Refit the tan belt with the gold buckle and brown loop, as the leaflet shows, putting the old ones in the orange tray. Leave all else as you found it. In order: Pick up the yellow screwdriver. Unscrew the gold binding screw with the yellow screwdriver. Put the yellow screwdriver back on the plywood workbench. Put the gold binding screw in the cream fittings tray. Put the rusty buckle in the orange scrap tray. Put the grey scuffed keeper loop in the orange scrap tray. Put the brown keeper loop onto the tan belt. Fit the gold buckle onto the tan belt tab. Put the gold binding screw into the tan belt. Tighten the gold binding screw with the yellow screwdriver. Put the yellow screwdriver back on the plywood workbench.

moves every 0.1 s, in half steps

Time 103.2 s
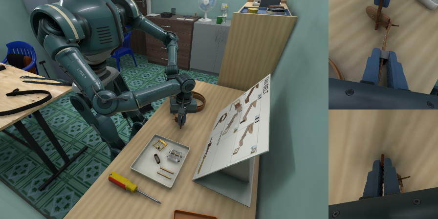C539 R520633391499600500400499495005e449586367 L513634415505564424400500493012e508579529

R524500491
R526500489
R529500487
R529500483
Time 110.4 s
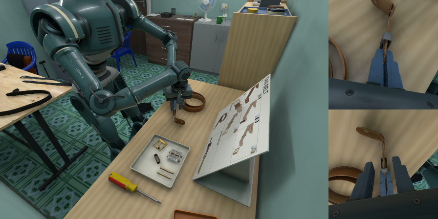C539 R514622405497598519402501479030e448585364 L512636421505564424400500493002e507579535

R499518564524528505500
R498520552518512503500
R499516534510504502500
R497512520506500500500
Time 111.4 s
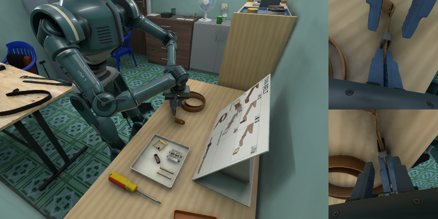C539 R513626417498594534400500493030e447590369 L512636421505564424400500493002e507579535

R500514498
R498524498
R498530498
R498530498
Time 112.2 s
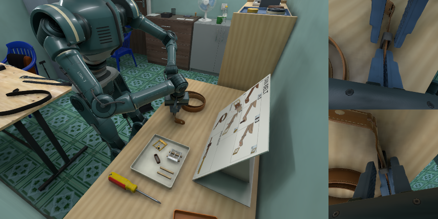C539 R513634417497594534400500493025e445593370 L512636421505564424400500493002e507579535

hold
hold
hold
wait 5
R500500498
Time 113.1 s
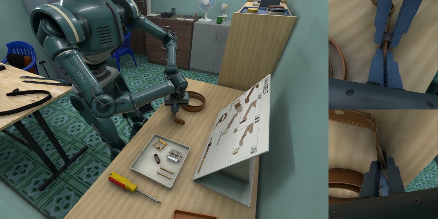C539 R513635417497594534400500493013e445593370 L512636421505564424400500493002e507579535

R500500494
R501498488
R503498480500502500500
R503498474500504500500
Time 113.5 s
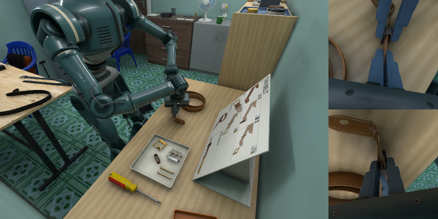C539 R513634414498594534400500494013e444592369 L512636421505564424400500493002e507579535

R501498470
R501498470500500500500
R501500472500490500500
R501500474500480500500
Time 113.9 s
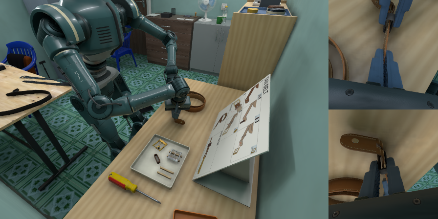C539 R513634407496594534401500489013e444591366 L512636421506564424400500493002e507579535

R499500476500472500500
R497498478500466500500
R497498484500458500500
R501498488500452500500
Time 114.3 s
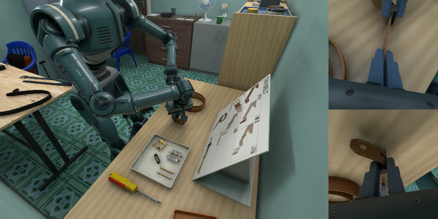C539 R513634403488594532406500466013e447587365 L512636421505564424400500493002e507579535

R500500490500450500500
R501500488500450500500
R503500486498448500500
R505500486498446502500
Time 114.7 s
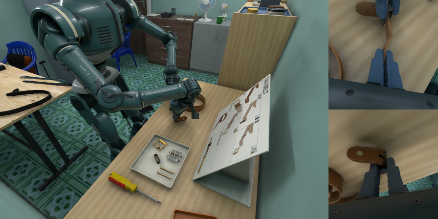C539 R514634403478594527426502433013e453583368 L511636420505564423400500494002e507580534

R505502484498446502500
R507502482496448502500
R514498495498458500500
R516498497500468500500
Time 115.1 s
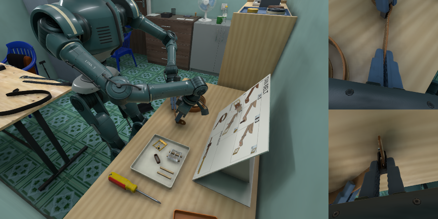C539 R516634400468594514458500409013e460577373 L512636421506564424400500493002e507579535

R518500495500476500500
R520500495500484498500
R522500495500490498500
R524500493500494500500
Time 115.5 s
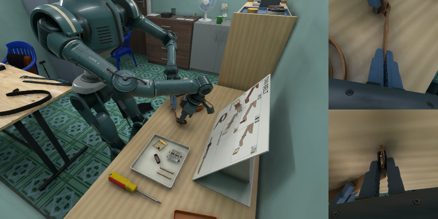C539 R521634399467594511469500405013e465574377 L512636421506564424400500493002e507579535

R526500491
R528500491
R526500493
R520500495
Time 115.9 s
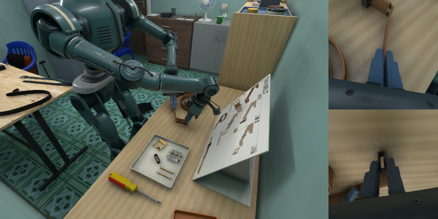C539 R526634397467594511469500405013e471568386 L512636421505565424400500493002e507579535

R512500495
R506500496
hold
hold
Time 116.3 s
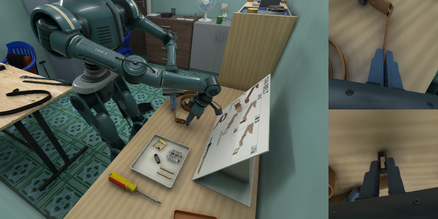C539 R528634397467594510469500405013e473566390 L512636421505564424400500493002e507579535

hold
R498494498
R496484494
R491472486500500498500
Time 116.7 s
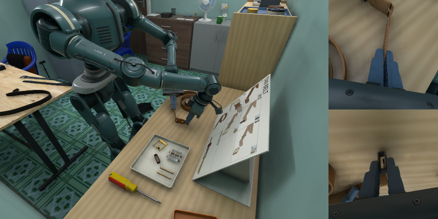C539 R528632396467594510469500405013e472566387 L512636421505564424400500493002e507579535

R487464473500502496500
R482464451496504490500
R479470435495508484500e448520412
R478480415491512478500
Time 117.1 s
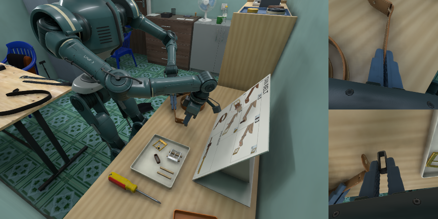C539 R524625386476597509466500406013e463570369 L512636421505564424400500493002e507579535

R478490403489512472500 L500498500
R478496397487512469500 L500490500
R477496395485514469500 L500482500
R479496395485514469500 L500476500
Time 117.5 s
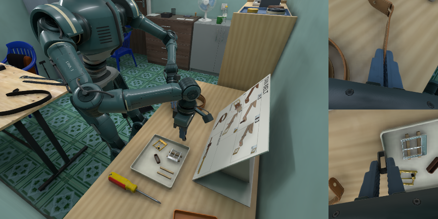C539 R518623360502600498455499411013e445572351 L512634421505564424400500493002e507579535

R483496391483514469500 L500470498500502500500
R491500391479516469500 L500470496500508500500
R499502390475516469500 L498474494500512500500
R509504386473516469500 L499476488500516500500
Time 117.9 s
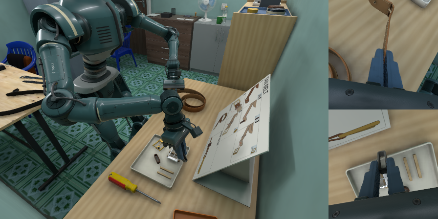C539 R517623339522596484446498416013e430571341 L512628420502564423400500498002e510574535

R515506385471518467500 L497478486500520500500
R519506383471518465500 L497480486500522500500e529452475
R521506385471518465500 L497480488500522502500e523460477
R519506391473516467500 L499480488500522500500e515472479
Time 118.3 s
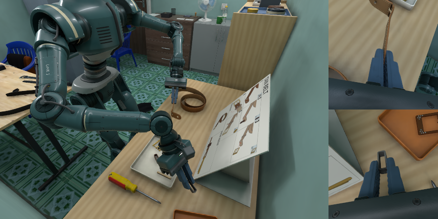C539 R521624310543580458433497426013e423572339 L511623417488564424401500516002e515565530

R516508397475514467500 L497480486500522500500
R512516412479510473500 L497482488502520500500
R509526434485506481500 L494484490500518500500
R504534456492504490500 L496488492498512500500
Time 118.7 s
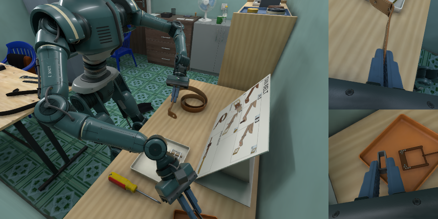C539 R523628293552565445428500431013e423575340 L510619414478564427405500530002e516563526

R499536470 L498494496500506502500
R499534480 L498496498500504502500
R499528486500500500515 L500498500500502500500
R498518492 L500500500
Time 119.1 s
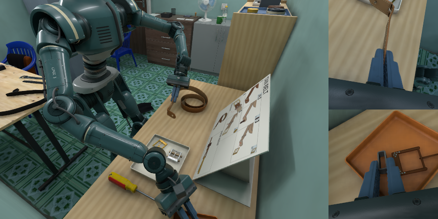C539 R523635289553565445427500431013e426577343 L510618414475564427405500532002e516564526

R498510496
R500506498
R500502500
R498494502
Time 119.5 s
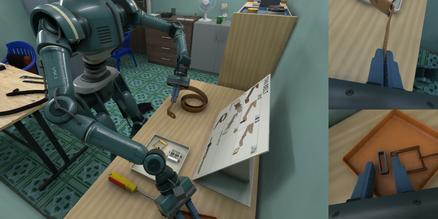C539 R523636288553565445427500431028e426578343 L510618414476564427405500532002e516564526

R494486506
R489472512
R485462521500496500524
R476460539500482500500
